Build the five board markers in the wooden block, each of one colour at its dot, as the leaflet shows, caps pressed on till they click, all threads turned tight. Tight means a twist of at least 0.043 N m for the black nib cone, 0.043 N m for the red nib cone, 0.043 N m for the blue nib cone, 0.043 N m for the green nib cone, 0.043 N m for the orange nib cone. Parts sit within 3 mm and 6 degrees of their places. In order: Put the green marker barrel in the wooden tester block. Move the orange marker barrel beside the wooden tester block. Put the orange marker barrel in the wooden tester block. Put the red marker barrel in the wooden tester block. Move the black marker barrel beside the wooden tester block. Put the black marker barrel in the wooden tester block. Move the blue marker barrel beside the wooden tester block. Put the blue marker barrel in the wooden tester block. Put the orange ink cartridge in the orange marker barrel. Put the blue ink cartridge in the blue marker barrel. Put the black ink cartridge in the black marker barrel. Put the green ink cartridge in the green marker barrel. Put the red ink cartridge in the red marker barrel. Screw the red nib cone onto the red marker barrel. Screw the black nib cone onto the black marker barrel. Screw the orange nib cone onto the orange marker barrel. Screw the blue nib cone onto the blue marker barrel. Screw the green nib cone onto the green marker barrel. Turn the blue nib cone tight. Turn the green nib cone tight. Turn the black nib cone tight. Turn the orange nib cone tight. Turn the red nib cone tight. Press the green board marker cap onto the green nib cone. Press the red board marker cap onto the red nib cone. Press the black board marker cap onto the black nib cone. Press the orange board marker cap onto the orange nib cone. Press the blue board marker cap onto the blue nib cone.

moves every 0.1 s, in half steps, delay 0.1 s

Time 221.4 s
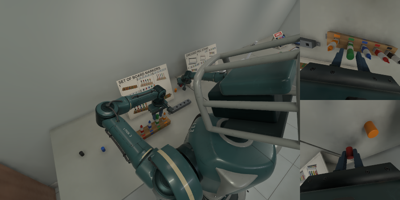C545 R567693494494585553400499490020e623620418 L512672384501600500418501443042e459602333

R443436409498490498500e516462499 L496466499
R438446402498488498500 L469452488500498500500
R435452399498486498500 L439448471500496500500
R432458395498486500500 L410460459500494500500
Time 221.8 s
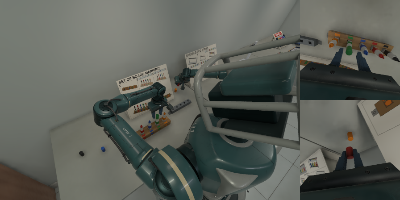C545 R555678476491585552401500483020e627612417 L510665383501600500418501442042e457598330

R435464397498486500500 L395480452498492500500e444492413
R432468395498486498500 L386496449498492500500e446498405
R432468393498488498500 L386502447500494500500e455506405
R432472393498488500500 L385508445500494500500e460514402
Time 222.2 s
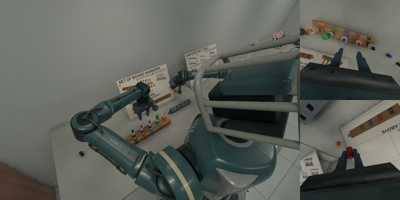C545 R541670454485585550404500473020e623609418 L488659374501600501421501438042e445596312

R432474395500486500500 L386512447498492500500e470516408
R432476393500486500500 L386516447498492500500e479514414
R430478392500486500500e422484499 L384518448500492502500
R432480393500488500500e415484494 L388518449500494502500
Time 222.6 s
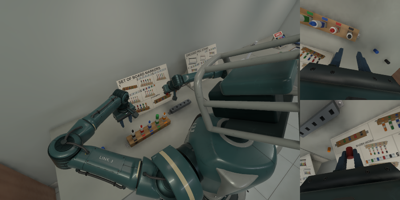C545 R527664431481586548407500464020e611606419 L464662363501600500425501434042e438599292

R432482393500488500500e415486490 L388522447498494500500
R432486393498486500500e411488483 L388526449498492500500
R432488391500486500500 L386530447500492502500
R432488395500488500500 L390532448500492502500
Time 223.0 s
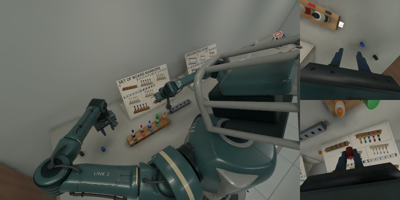C545 R512660408476586546411499455020e592603417 L439666352501600500428501430042e436603277

R432492393500486502500 L390536450500492500500
R432498391500486502500 L393542452500492500500
R432502393500488502500 L397550453500494502500e500514492
R435514399500490500500 L408562455500494502500e498516502
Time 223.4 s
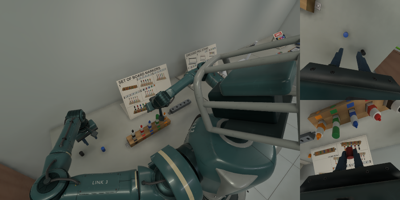C545 R498658385471585544416499446020e571603409 L416674342501600501432501426042e437607270

R444526411 L424568466500494502500e498518513
R464530442500496502500 L455560480
R485526474500498502500 L483540495
R497516495 L498518500
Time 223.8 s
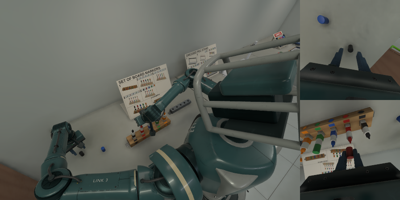C545 R486663367470585543418500443020e555606398 L399687335501600501435501424042e436611272

L500504502
L500500502500498500500
hold
hold
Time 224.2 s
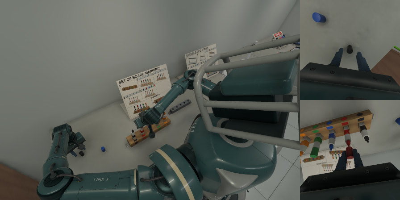C545 R486665366469585543418499442020e555607397 L399690335500600501436501423042e436612273

R500500500
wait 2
R500510500 L500510500
R500520500 L498522500
R500526500 L498534502
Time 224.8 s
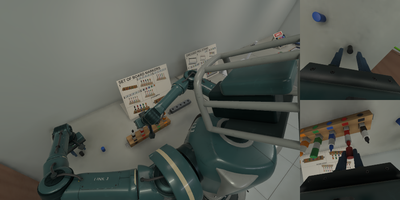C545 R486666366469585542418499442020e554607397 L399691335500600501436501423042e436612273

R500528500 L498540502500500500472
R500526500 L500534500
R500522500 L500522500
R500516500 L500510500
